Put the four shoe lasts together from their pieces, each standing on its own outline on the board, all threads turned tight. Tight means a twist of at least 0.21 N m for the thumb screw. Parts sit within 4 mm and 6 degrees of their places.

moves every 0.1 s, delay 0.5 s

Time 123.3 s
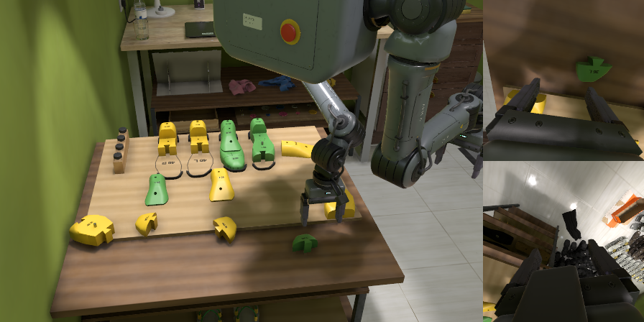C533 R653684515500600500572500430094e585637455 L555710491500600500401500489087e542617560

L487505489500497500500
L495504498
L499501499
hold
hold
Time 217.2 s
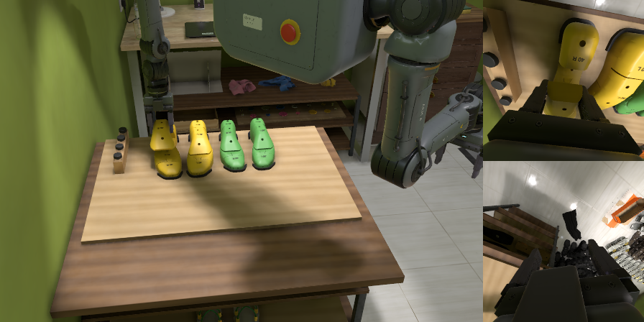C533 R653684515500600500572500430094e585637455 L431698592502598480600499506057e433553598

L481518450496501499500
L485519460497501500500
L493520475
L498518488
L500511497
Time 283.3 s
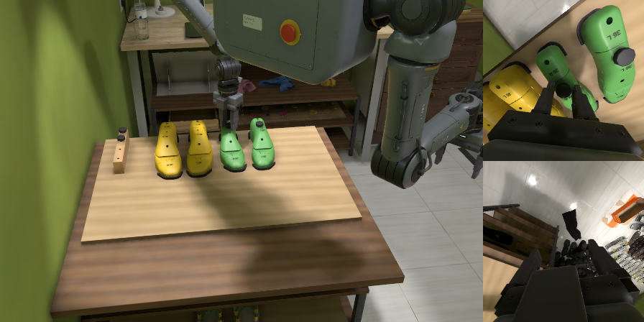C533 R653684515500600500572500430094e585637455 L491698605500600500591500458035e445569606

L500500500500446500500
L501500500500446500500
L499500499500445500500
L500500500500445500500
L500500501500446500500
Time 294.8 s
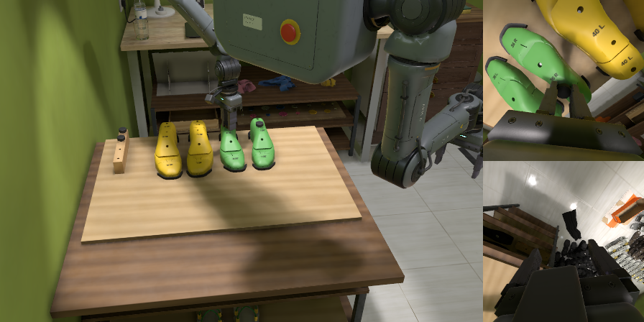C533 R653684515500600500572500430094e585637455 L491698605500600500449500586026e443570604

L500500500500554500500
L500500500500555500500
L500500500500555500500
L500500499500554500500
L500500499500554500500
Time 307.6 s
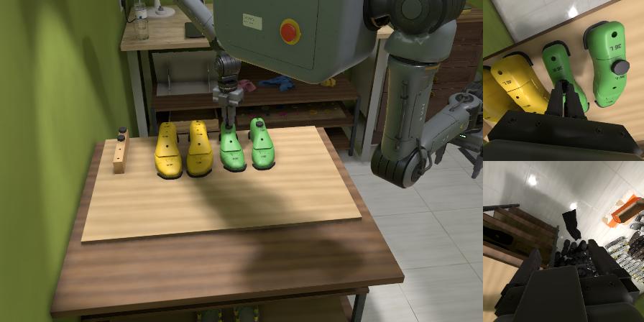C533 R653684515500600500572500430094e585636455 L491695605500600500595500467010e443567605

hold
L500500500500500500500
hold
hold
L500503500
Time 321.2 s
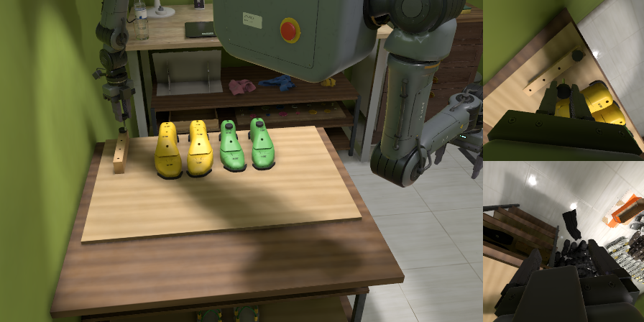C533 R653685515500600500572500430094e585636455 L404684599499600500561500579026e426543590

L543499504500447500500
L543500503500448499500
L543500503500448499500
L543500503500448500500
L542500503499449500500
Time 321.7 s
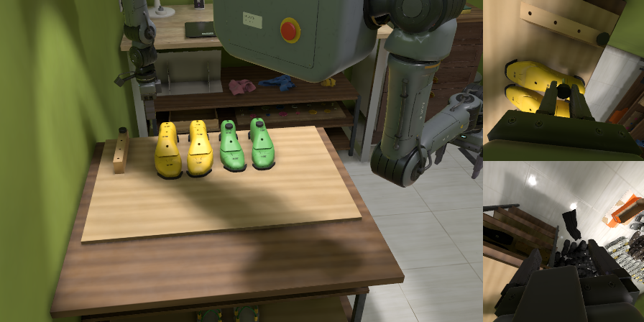C533 R653685515500600500572500430094e585636455 L429683601499600500460500591026e424539587

L539499503500452500500
L531499503500461500500
L522501502500472500500
L512507501500485500500
L505512500500494500500
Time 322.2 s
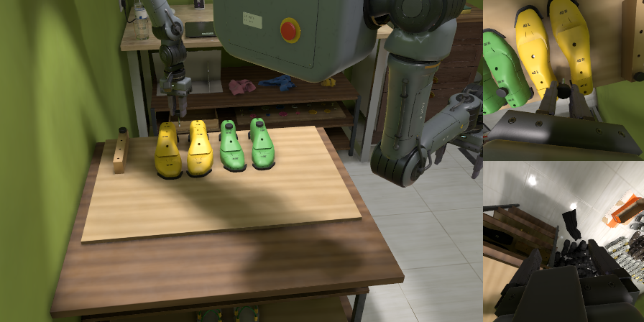C533 R653685515500600500572500430094e585636455 L451683602500600500403500526026e425543589

L500509499
hold
hold
L500500500
hold
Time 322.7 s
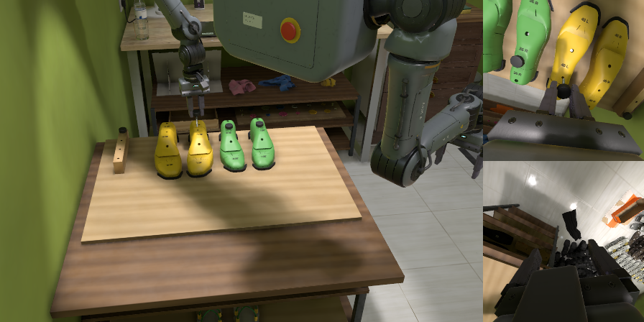C533 R653685515500600500572500430094e585636455 L464685603500600500404500473026e428549593

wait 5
L500501502
L500503503
L500505502
L500505500
L500503500
hold
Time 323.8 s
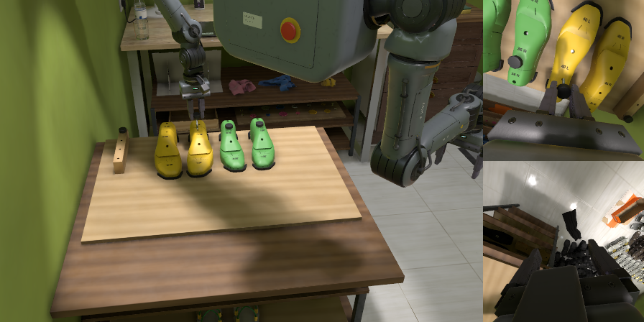C533 R653685515500600500572500430094e585636455 L464687603500600500404500472026e429550594

hold
hold
L501508500
L501516500
L501518500
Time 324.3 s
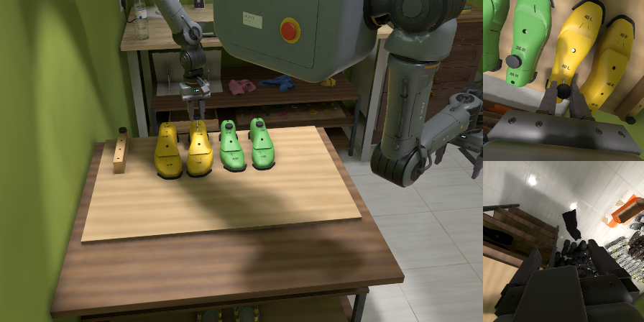C533 R653685515500600500572500430094e585636455 L464689604500600500404500472026e430552595

L500516500
L500512501
L500509500
hold
hold
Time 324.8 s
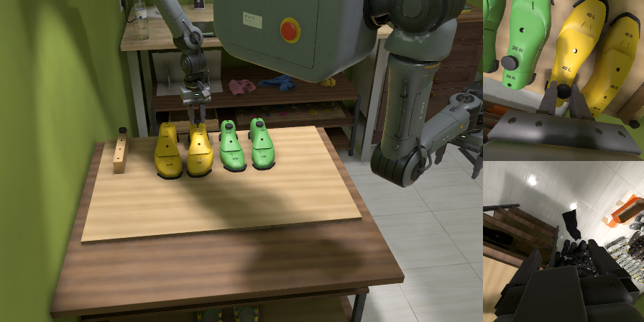C533 R653685515500600500572500430094e585636455 L464693604500600500404500472026e431555596

hold
L499501500500524500500
L499501500500548500500
L499501500500557500500
L500501500500558500500
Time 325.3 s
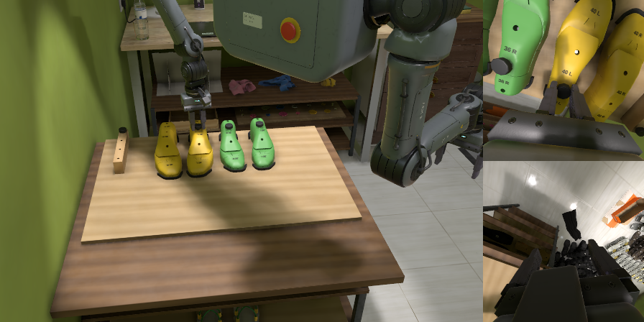C533 R653685515500600500572500430094e585636455 L464698604500600500404500472026e434559599

L500501500500558500500
L500501500500557500500
L499501500500557500500
L499501500500558500500
L499501500500558500500
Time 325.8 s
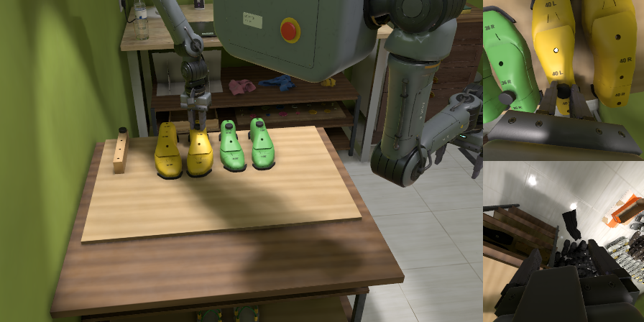C533 R653685515500600500572500430094e585636455 L464698604500600500413500549026e434559599

L499501500500558500500
L499501500500558500500
L499501500500558500500
L499500500500558500500
L499500500500557500500
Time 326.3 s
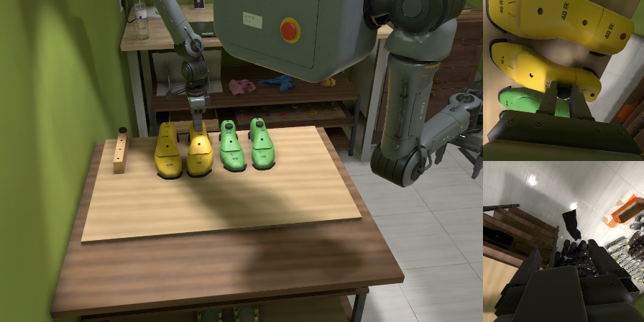C533 R653685515500600500572500430094e585636455 L464698604500600500492500600026e434559599

L500500500500557500500
L500500500500558500500
L499500500500557500500
L499500500500557500500
L499500500500557500500
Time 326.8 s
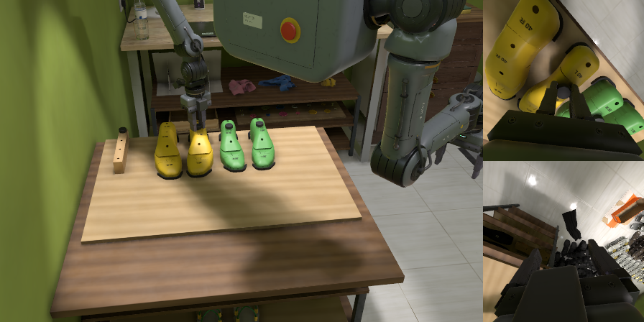C533 R653685515500600500572500430094e585636455 L464698604500600500590500544026e434559599

L500500500500557500500
L500500500500557500500
L500500500500558500500
L500500500500558500500
L500500500500557500500
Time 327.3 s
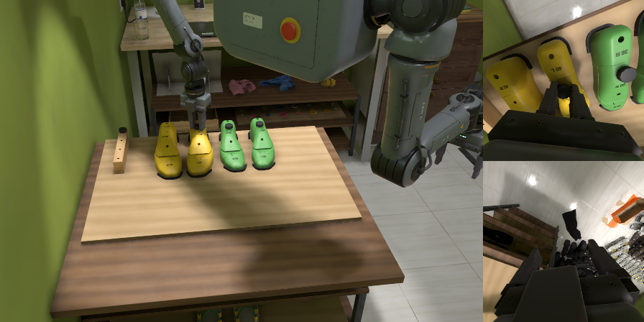C533 R653684515500600500572500430094e585636455 L464698604500600500586500449026e434559598

L500500500500557500500
L500500500500553500500
L500500500500533500500
L500500500500512500500
hold
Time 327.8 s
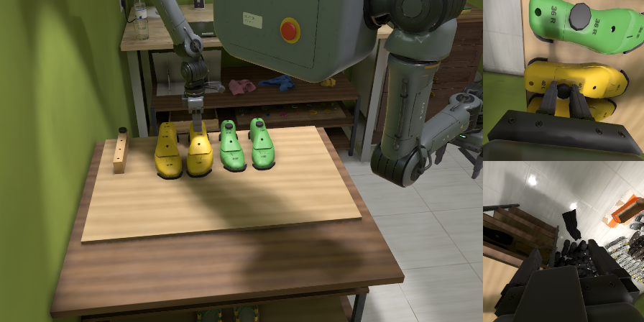C533 R653685515500600500572500430094e585636455 L464698604500600500495500400026e434559598

hold
L500500501500500500510
L500500501500500500509
hold
hold
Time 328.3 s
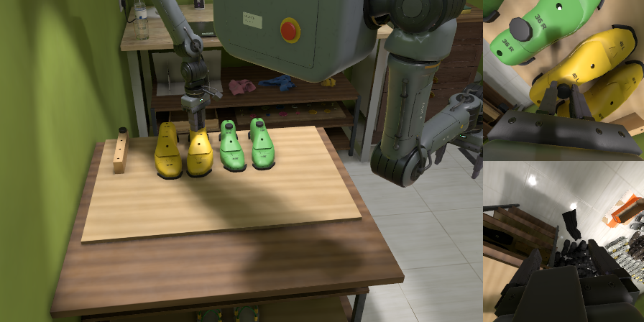C533 R653685515500600500572500430094e585636455 L464698604500600500437500422026e434559598

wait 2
L500500499500496500500
L500500499500477500500
L500500500500456500500
L500500500500447500500
L500499500500445500500
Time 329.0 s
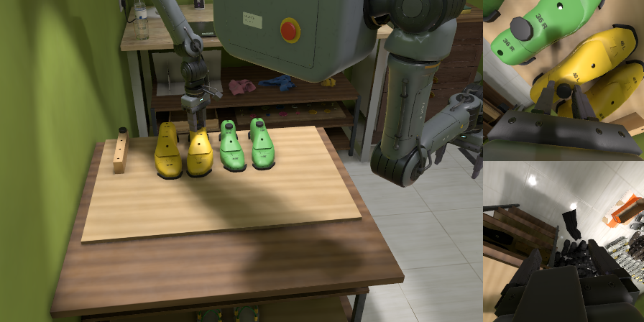C533 R653685515500600500572500430094e585636455 L464698604500600500437500422035e434559598

L500499500500445500500
L500500500500445500500
L500500500500445500500
L500500500500445500500
L500500500500445500500
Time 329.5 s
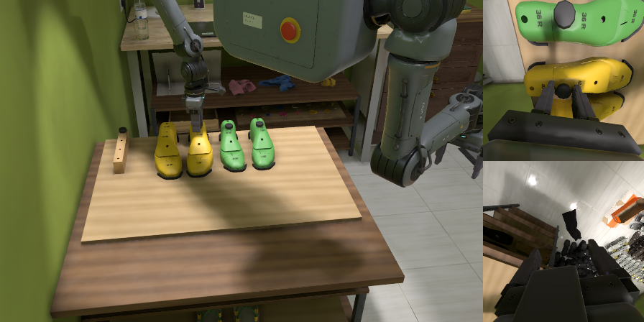C533 R653685515500600500572500430094e585636455 L464698604500600500498500400035e434559598

L500500500500445500500
L500500500500445500500
L500500500500445500500
L500500500500445500500
L500500500500445500500
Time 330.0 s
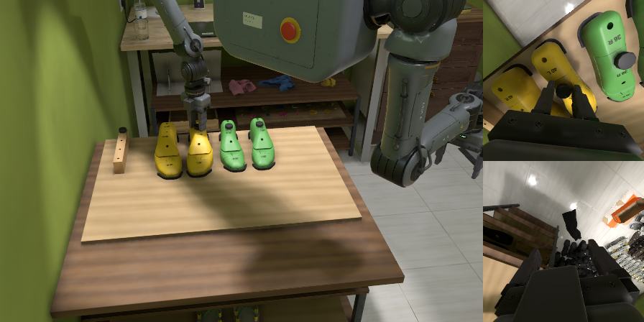C533 R653685515500600500572500430094e585636455 L464698604500600500586500449035e434559598

L500500500499445500500
L500500500499445500500
L500500500500446501500
L500500500500445501500
L500500500500445500500
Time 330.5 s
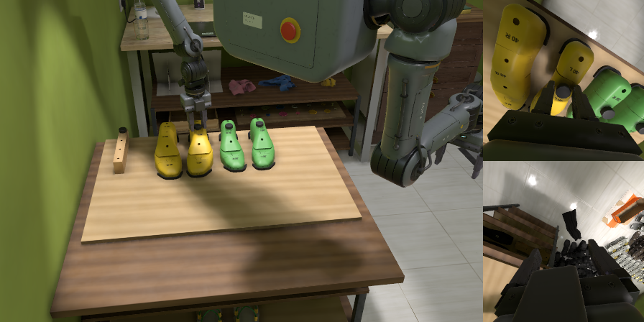C533 R653685515500600500572500430094e585636455 L464698604500600500582500558035e434559598

L500500500500445500500
L500500500500445500500
L500500500500445500500
L500500500500445500500
L500500500500445500500
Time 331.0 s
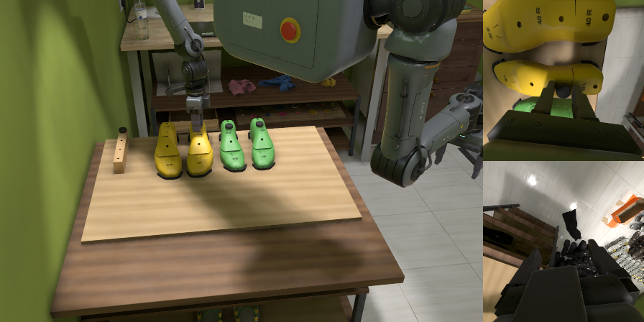C533 R653685515500600500572500430094e585636455 L464698604500600500491500600035e434559598

L500500500500445500500
L500500500500445500500
L500500500500445500500
L500500500500449500500
L500500500500469500500
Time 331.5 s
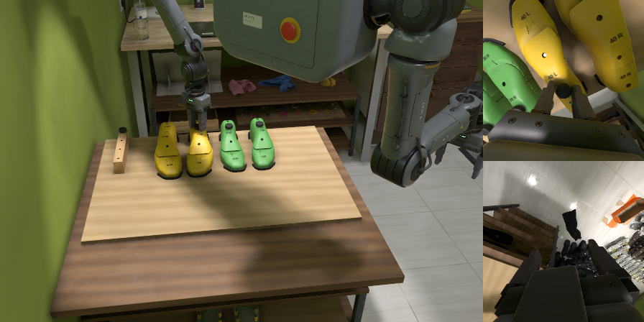C533 R653685515500600500572500430094e585636455 L464698604500600500409500542035e434559598

L500500500500489500500
hold
hold
L500500500500500500465
hold
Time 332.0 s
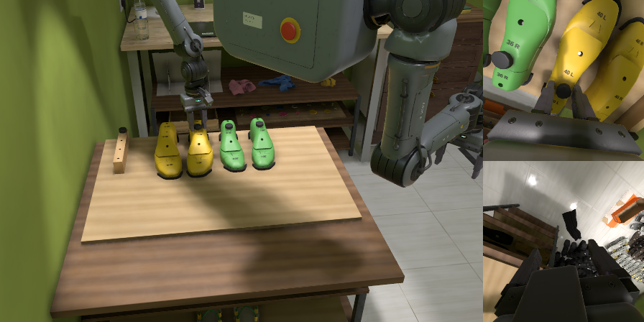C533 R653685515500600500572500430094e585636455 L464698604500600500410500457035e434559598

hold
hold
L500500500500504500500
L500500500500524500500
L500500500500544500500
L500500500500553500500
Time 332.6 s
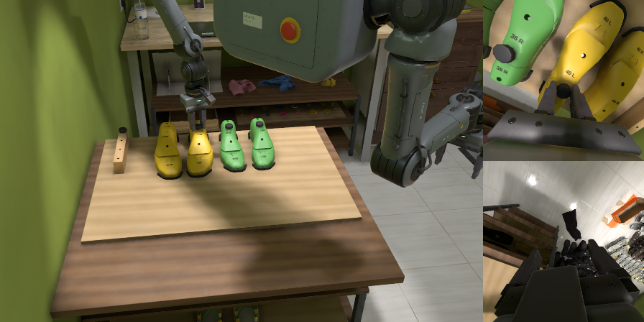C533 R653685515500600500572500430094e585636455 L464698604500600500412500453027e434559598

L500500500500555500500
L500500500500555500500
L500500500500555500500
L500500500500555500500
L500500500500555500500
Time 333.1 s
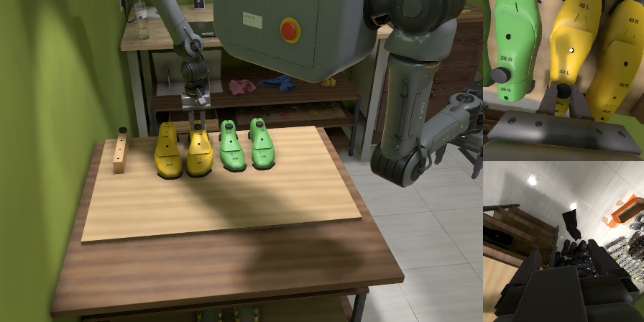C533 R653685515500600500572500430094e585636455 L464698604500600500400500497026e434559598

L500500500500555500500
L500500500500555500500
L500500500500555500500
L500500500500555500500
L500500500500555500500
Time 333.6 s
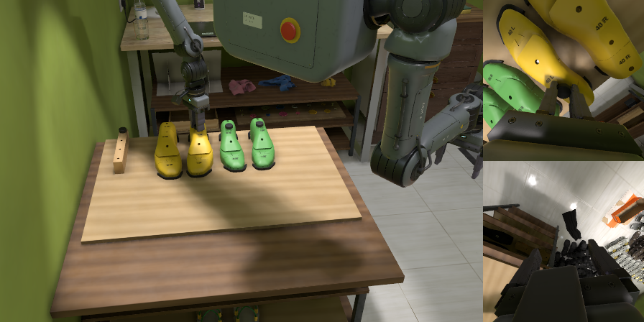C533 R653685515500600500572500430094e585636455 L464698604500600500457500590026e434559598

L500500500500555500500
L500500500500555500500
L500500500500555500500
L500500500500555500500
L500500500500555500500
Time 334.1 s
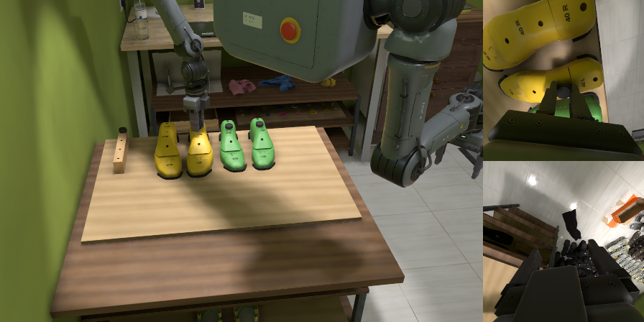C533 R653685515500600500572500430094e585636455 L464698604500600500548500588026e434559598

L500500500500555500500
L500500500500555500500
L500500500500555500500
L500500500500555500500
L500500500500555500500
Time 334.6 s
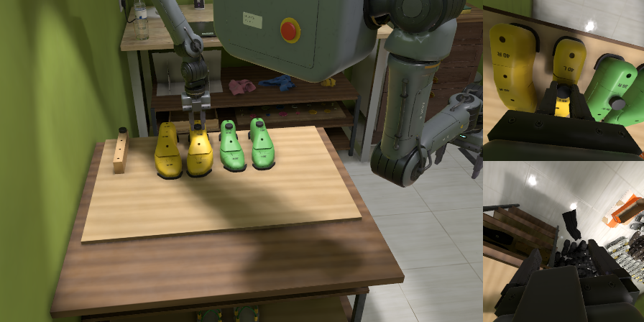C533 R653685515500600500572500430094e585636455 L464698604500600500600500492026e434559598

L500500500500555500500
L500500500500555500500
L500500500500555500500
L500500500500555500500
L500500500500551500500
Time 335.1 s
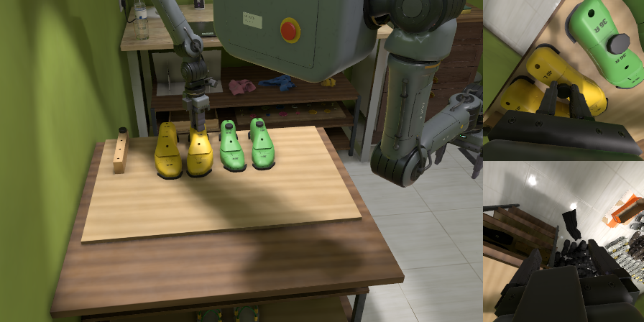C533 R653685515500600500572500430094e585636455 L464698604500600500552500415026e434559598

L500500500500531500500
L500500500500511500500
hold
hold
L500500500500500500510
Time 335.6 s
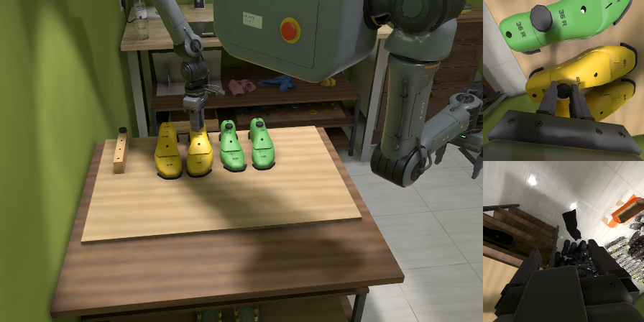C533 R653685515500600500572500430094e585636455 L464698604500600500453500412026e434559598

L500500500500500500509
hold
hold
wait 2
L500500500500496500500
L500500500500477500500
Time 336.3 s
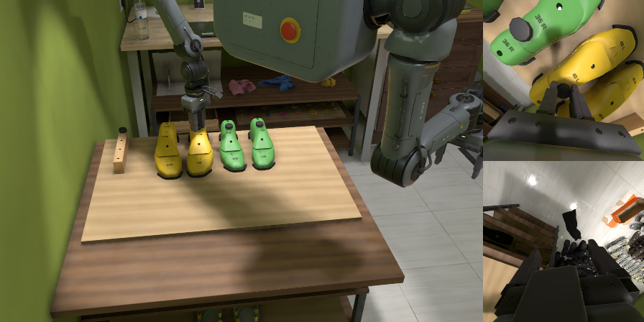C533 R653685515500600500572500430094e585636455 L464698604500600500437500422026e434559598

L500499500500456500500
L500499500500447500500
L499500500500445500500
L499501500500445500500
L500500500500445500500
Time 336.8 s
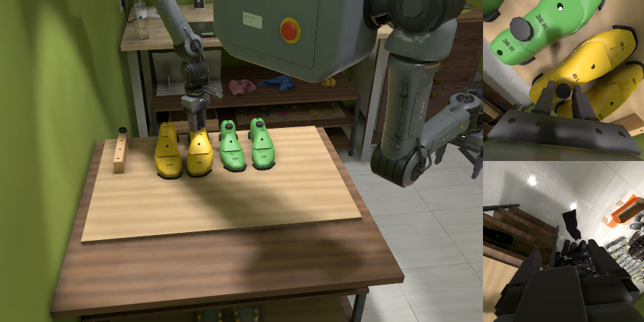C533 R653685515500600500572500430094e585636455 L464698604500600500439500421035e434559598

L501500500500445500500
L500500500500445500500
L500500500500445500500
L500500500500445500500
L500500500500445500500
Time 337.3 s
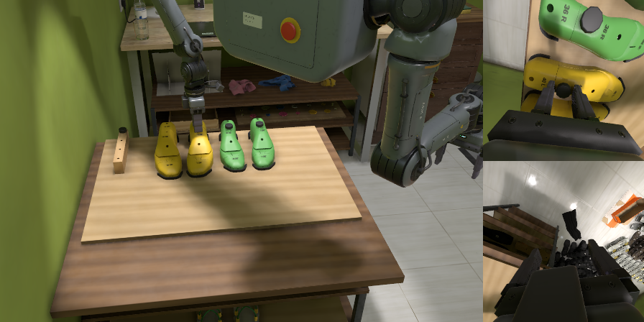C533 R653685515500600500572500430094e585636455 L464698604500600500529500404035e433559598

L500500500500445500500
L500500500500445500500
L500500500500445500500
L500500500499445500500
L500500500499445500500
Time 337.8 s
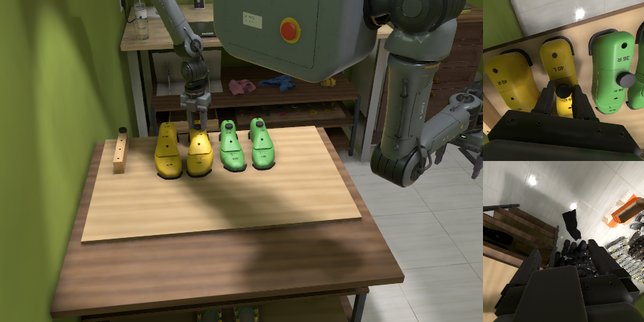C533 R653685515500600500572500430094e585636455 L464698604500600500599500488035e433559598

L500500500500445501500
L500500500500446501500
L500500500500445500500
L500500500500445500500
L500500500500445500500
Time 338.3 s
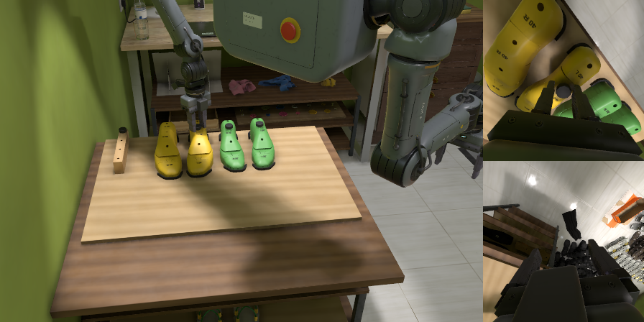C533 R653685515500600500572500430094e585636455 L464698604500600500568500574035e433559598

L500500500500445500500
L500500500500445500500
L500500500500445500500
L500500500500445500500
L500500500500445500500
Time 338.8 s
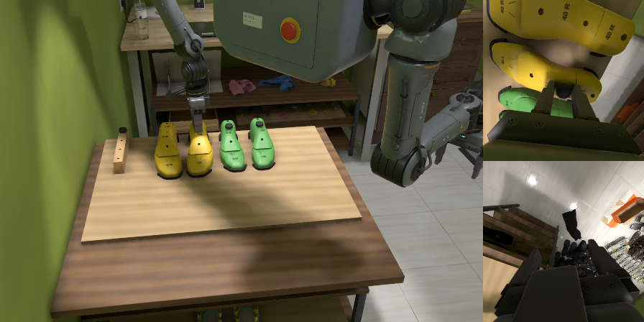C533 R653685515500600500572500430094e585636455 L464698604500600500470500595035e434560598

L500500500500445500500
L500500500500449500500
L500500500500468500500
hold
hold
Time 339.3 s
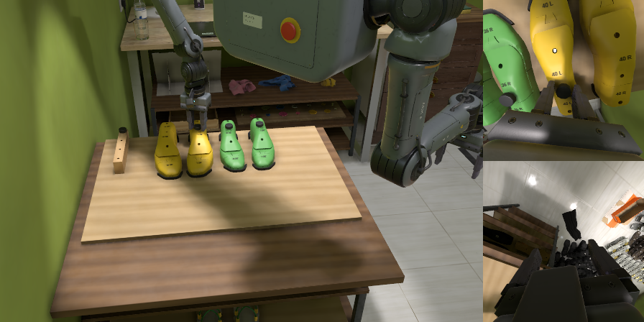C533 R653685515500600500572500430094e585636455 L464698604500600500402500522035e433559598

hold
L500500500500500500465
hold
hold
hold
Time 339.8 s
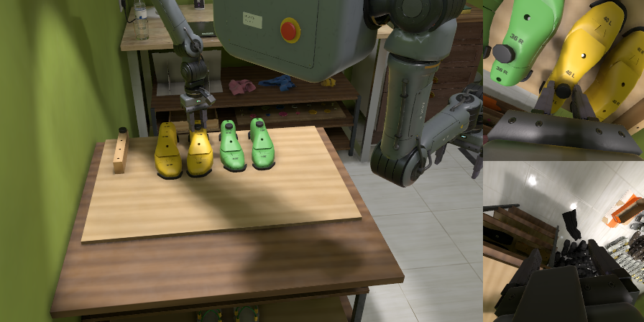C533 R653685515500600500572500430094e585636455 L464698604500600500412500453035e433559598

hold
hold
L500500500500513500500
L500500500500535500500
L500500500500550500500
L500500500500554500500
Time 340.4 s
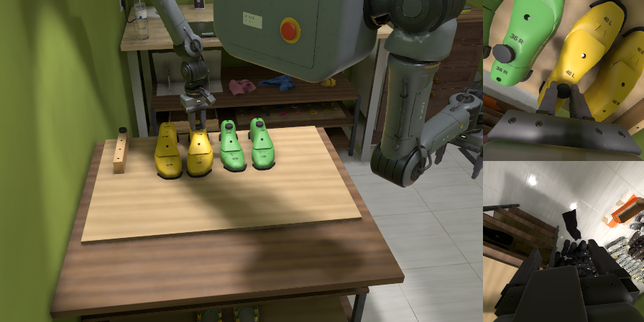C533 R653685515500600500572500430094e585636455 L464698604500600500412500453026e433559598

L500500500500555500500
L500500500500555500500
L500500500500555500500
L500500500500555500500
L500500500500555500500
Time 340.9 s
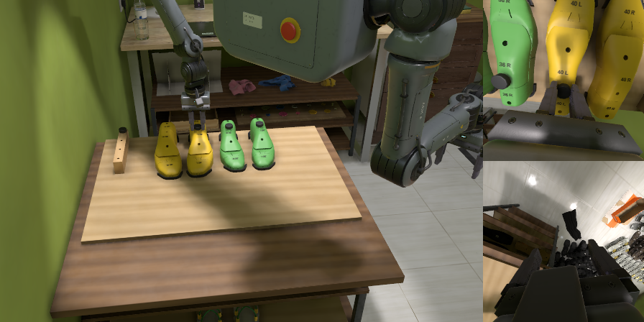C533 R653685515500600500572500430094e585636455 L464698604500600500400500507026e433559598

L500500500500555500500
L500500500500555500500
L500500500500555500500
L500500500500555500500
L500500500500554500500
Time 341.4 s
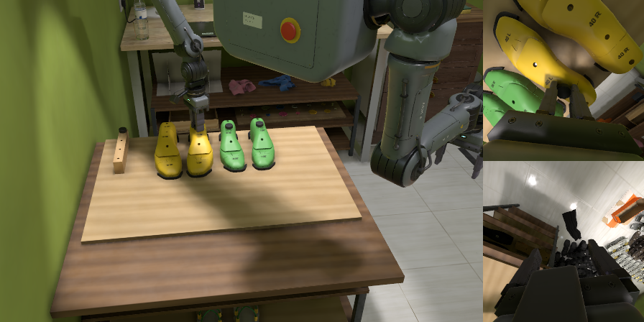C533 R653685515500600500572500430094e585636455 L464698604500600500456500590026e433560598

L500500500500555500500
L500500500500555500500
L500500499500555500500
L500500499500555500500
L500500500500555500500
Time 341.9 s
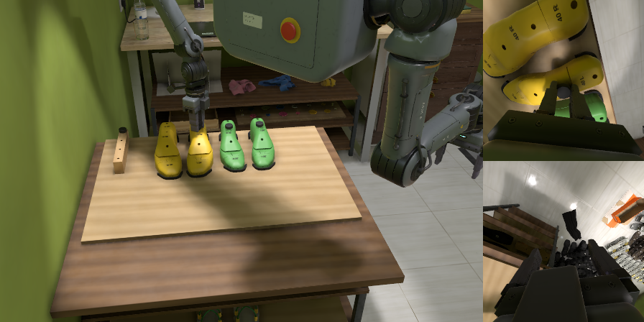C533 R653685515500600500572500430094e585636455 L464698604500600500556500583026e433560598

L500500500500555500500
L500500500500555500500
L500500500500555500500
L500500500500555500500
L500500500500555500500
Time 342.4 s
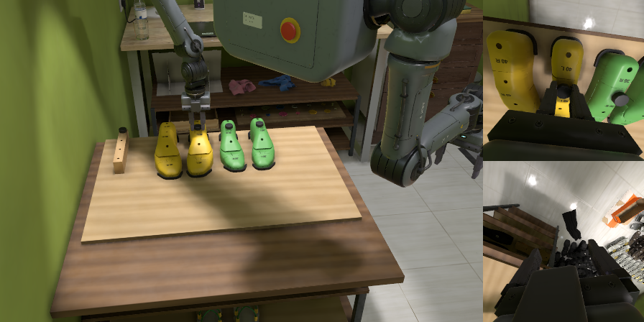C533 R653685515500600500572500430094e585636455 L464698604500600501600500493026e433560598

L500500500500555500500
L500500500500555500500
L500500500500555500500
L500500500500555500500
L500500500500542500500
